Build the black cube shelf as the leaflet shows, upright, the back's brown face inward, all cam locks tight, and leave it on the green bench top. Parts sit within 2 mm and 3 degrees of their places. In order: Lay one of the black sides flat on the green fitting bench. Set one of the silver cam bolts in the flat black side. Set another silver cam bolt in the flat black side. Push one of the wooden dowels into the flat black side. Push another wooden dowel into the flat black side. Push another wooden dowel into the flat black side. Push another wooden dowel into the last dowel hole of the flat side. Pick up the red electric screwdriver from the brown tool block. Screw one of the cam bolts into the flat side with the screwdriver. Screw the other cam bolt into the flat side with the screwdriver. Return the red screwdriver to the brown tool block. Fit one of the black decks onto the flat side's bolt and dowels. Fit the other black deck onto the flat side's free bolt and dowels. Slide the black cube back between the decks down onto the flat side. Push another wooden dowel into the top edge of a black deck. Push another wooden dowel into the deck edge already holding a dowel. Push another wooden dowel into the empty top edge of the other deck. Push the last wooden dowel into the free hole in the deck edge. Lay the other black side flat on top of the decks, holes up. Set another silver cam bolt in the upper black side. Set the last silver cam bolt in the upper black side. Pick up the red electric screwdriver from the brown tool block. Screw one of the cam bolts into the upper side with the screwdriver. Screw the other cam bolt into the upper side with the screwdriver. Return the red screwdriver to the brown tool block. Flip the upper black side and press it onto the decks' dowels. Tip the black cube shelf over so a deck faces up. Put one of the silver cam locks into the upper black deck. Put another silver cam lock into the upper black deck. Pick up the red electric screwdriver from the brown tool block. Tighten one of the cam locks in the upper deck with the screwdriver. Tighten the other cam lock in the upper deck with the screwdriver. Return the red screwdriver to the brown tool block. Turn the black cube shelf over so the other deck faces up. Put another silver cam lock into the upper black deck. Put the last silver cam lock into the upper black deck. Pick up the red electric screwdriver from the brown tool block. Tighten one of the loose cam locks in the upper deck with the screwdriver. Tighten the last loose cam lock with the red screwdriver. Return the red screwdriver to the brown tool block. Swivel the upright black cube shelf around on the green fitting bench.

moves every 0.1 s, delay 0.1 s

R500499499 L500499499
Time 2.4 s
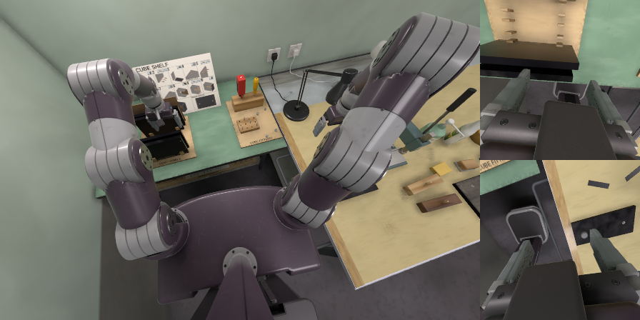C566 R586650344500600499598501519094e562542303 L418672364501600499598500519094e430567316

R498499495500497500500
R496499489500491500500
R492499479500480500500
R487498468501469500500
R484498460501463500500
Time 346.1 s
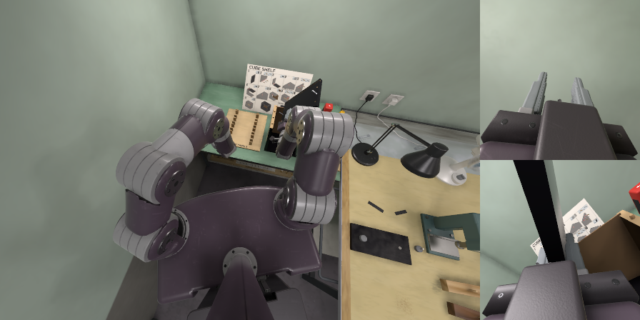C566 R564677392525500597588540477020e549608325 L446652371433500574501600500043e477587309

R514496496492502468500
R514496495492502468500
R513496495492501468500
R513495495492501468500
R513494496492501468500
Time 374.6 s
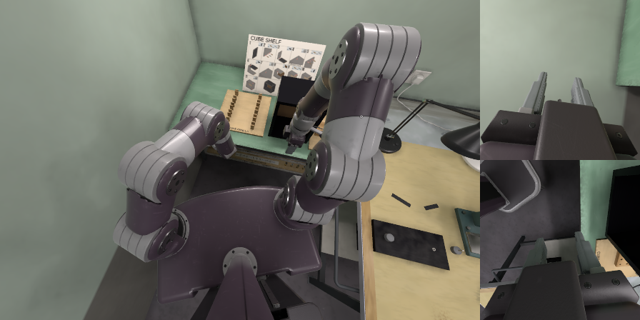C566 R550665335499600500517500599048e546545304 L447654371433500574501600500043e477590309

R500507499e499508501 L499507499e500508501
R499507499e499508501 L499507499e500508500
R499507499e499508501 L499506499e500508500
R499506499e499508500 L499506498e500507500
R500506499e499508500 L499507498e500508500
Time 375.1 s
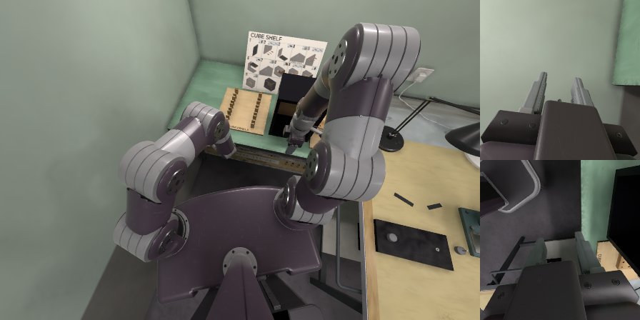C566 R550665335499600500517500599048e546545304 L446655371433500574501600500043e477590309

R499506499e499508500 L500506499e500508500
R499506498e499508500 L500506499e500508500
R499506498e499508500 L499506499e500508500
R500506499e499508501 L499506499e500508500
R500506499e499508501 L499506499e500507500
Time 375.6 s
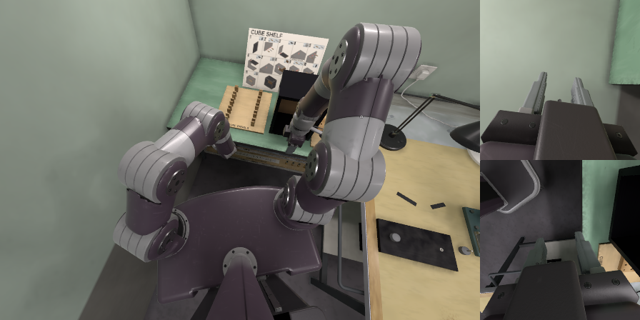C566 R550665335499600500517500599048e546545304 L446654371433500574501600500043e477590309

R499506499e499507501 L499506499e500507500
R499506499e499507501 L499506499e500507501
R499506499e499507501 L499506499e500507501
R500506499e499507500 L500506498e500508500
R499507499e499508501 L500507498e500509500
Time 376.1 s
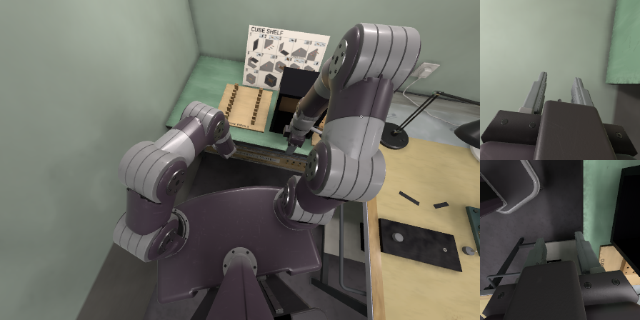C566 R550665335499600500517500599048e546545304 L446654371433500574501600500043e477590309

R499506499e499508501 L499507499e500508500
R499506499e499507500 L499506499e499507501
R500505499e499507500 L499506499e500507500
R500506498e499507501 L499507499e500508500
R499506498e499507501 L499506499e500507501
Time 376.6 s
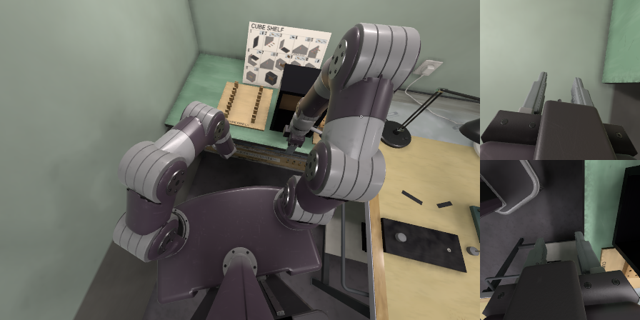C566 R550665335499600500517500599048e546545304 L446655371433500574501600500043e477590309

R499506499e499507501 L499505499e500506500
R499505500e499507500 L500505499e500506500
R500505499e499507500 L500506499e500507500
R500505499e499507500 L499506498e500507500
R499506499e499507500 L499506499e500507500
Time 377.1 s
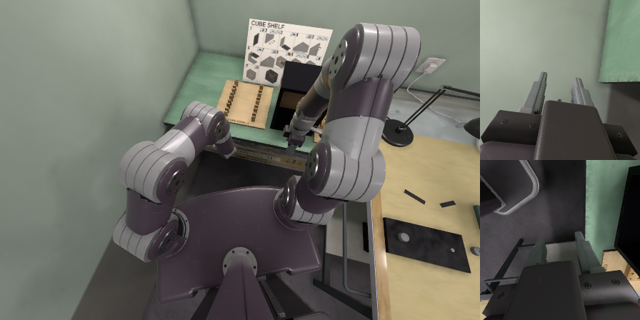C566 R550665335499600500517500599048e546545304 L447655371433500574501600500043e477590309

R499506499e499508500 L499506499e500507500
R499507498e499508501 L499507499e500508500
R500506499e499507501 L499506499e500507500
R499506499e499507501 L500506499e500507500
R499505499e499507500 L500506499e500507500
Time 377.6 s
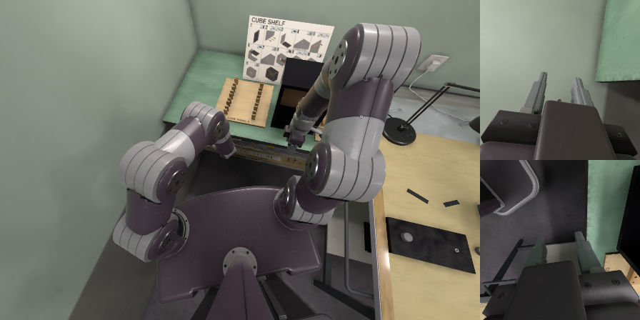C566 R550665335499600500517500599048e546545304 L446654371433500574501600500043e477590309

R499506499e499507500 L499506499e500507500
R500506499e499507500 L499506499e500507500
R500506499e499508501 L499506499e500507500
R499506499e499507500 L499506498e500507500
R499506499e499507501 L499506498e500507500
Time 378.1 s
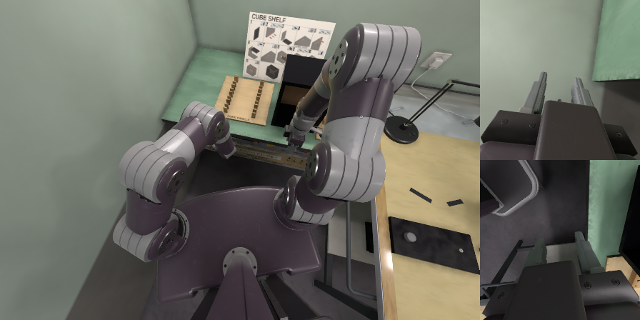C566 R550665335499600500517500599048e546545304 L446654371433500574501600500043e477590309

R499505499e499507501 L500505499e500507500
R500503499e499505499 L500504499e500505500
Re499504497 Le499503500
Re499503497 Le499501499
Re499502498 Le499500499
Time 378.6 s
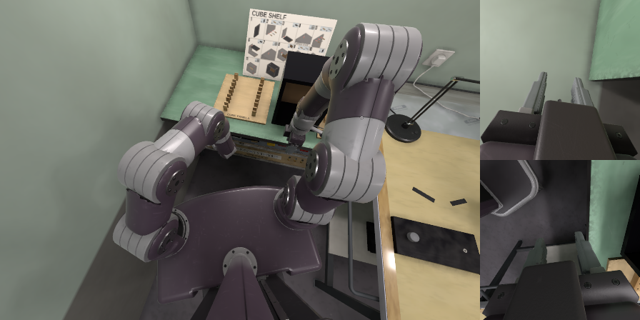C566 R550664335499600500517500599048e546544303 L447654371433500574501600500043e476588309

L499499499
R499500499
R499498500502500499500 L502499500501501499506
R500494504506499498500 L509500500503504496500
R502488511513499498500 L521499500507508491500
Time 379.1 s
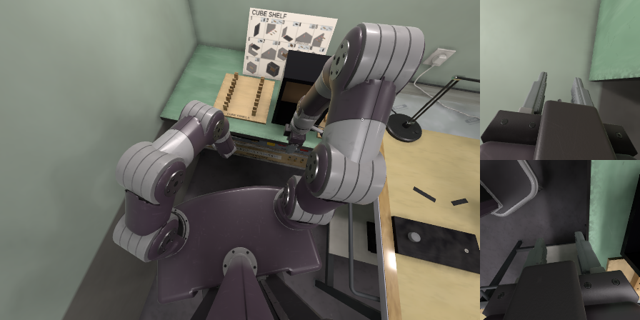C566 R550663336500600502516498599048e545543301 L447653371434500575502600501049e477588308

R504481518522499497500 L538499501511514484500
R505475523528500495500 L552499503514518478500
R505471526531500494500e496491473 L561499504516521472500
R504470526531500495500 L566499504515522469500
R504469526532501495500 L569499504512523467500
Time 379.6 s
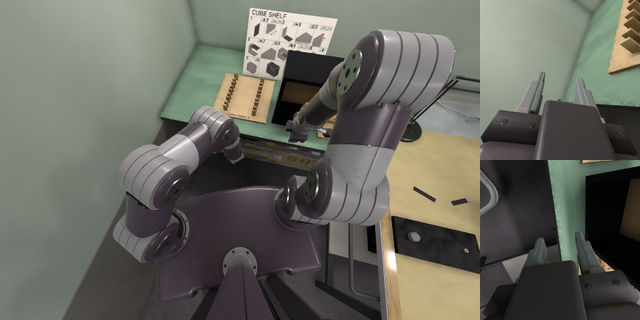C566 R553652347507589545514455588048e543539288 L472653373458501591541590518049e485588302

R504469525532501495500 L571499503510523466500
R505468524532502494500 L571499502507522466500
R505467524532502494500 L571499501505521466500
R504467523532502494500 L571499501502521466500
R504467522532503494500 L569498501500520467500
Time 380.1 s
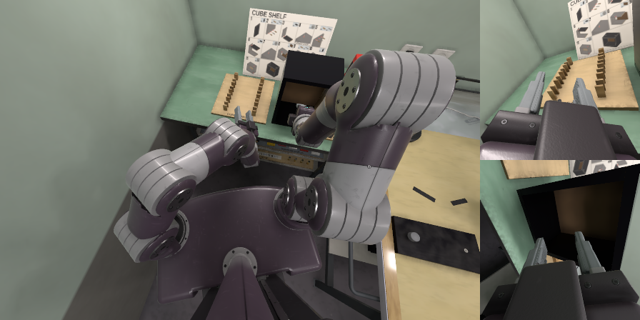C566 R555635361515549586509413549048e543543287 L509653375495501600589546504049e493591296

R504467521532503493500 L564498501498519469500
R503470518528502493500 L554498501497516474500
R502478513521502494500 L538499500497511482500
R501486507514501496500 L522499499498507489500
R500493502 L509499499
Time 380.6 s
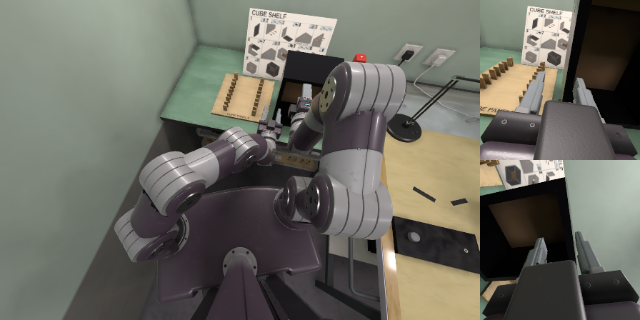C566 R557621370522504597500400504048e543553296 L537653375520500598598502480049e497595294

Re503498532
Re502496532
Re502497529
Re502498525 L499499499
hold
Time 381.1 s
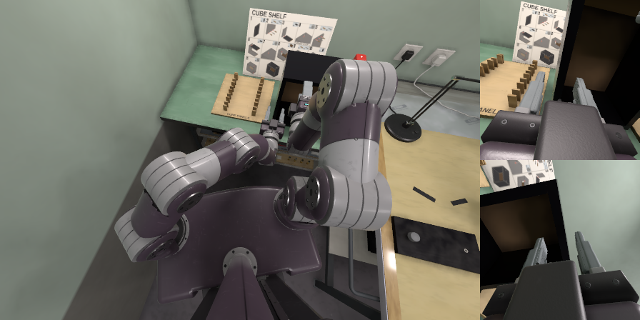C566 R558620371522500598499400501048e543553298 L538653375522500598598500478049e497595294

hold
R499500500
hold
hold
hold
R501498506e502500506 L502498506
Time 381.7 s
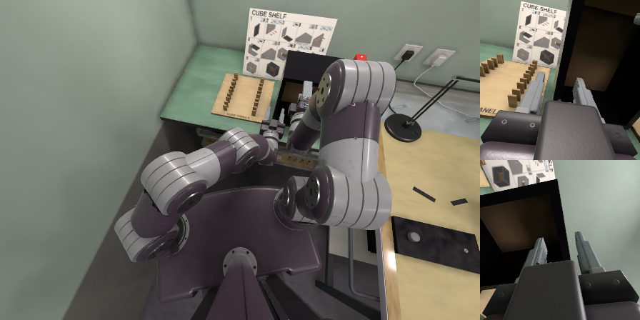C566 R558620371522500598499400501048e543553299 L538653375522500597597500478049e497595294

R504497515500500501500e504499513 L505497515e499502503
R507497524 L508496525e499507511
R508497531 L509497531
R508497534 L508497535
R507497533 L508497534499501500500
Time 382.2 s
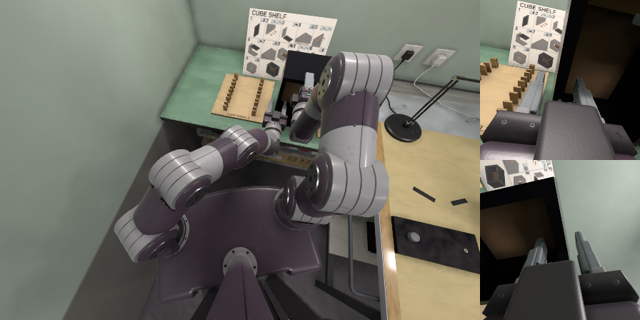C566 R561620385522501598500400501048e545554305 L542652389522500598598500478049e497601300

R506498527 L506498528
R504498519 L504498520
R502498509 L502498510
R500498502 L500498502
hold
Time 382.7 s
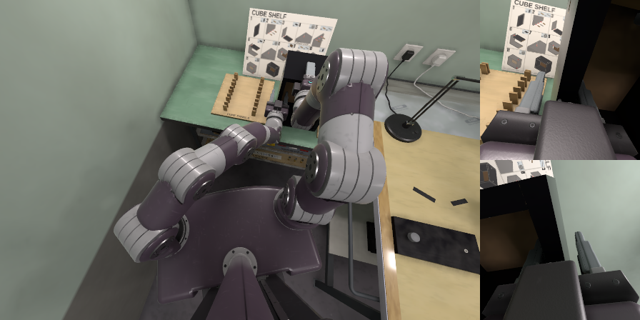C566 R563620394522501598500400501048e546556309 L544652398523501597597500477049e496605304

hold
hold
R499499499501500500460 L499499500500500500460
R499499499501500500460 L499499499500500500460
R499499499500500500463 L499499499500500500469
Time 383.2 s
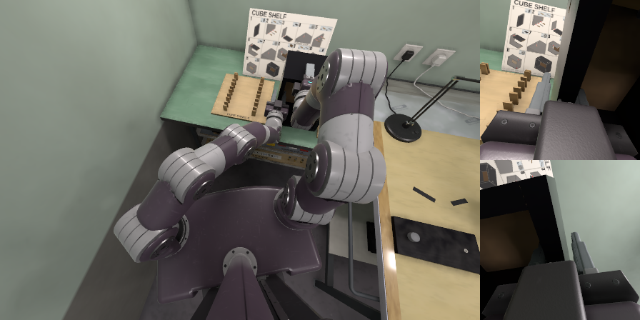C566 R563620394522500598501400500020e546557309 L544652399523501597597500477020e496605304

hold
hold
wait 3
R499491498 L499491499
R500482498501500501500 L499481499501500501500
R506471496502500506500 L499466499502500506500
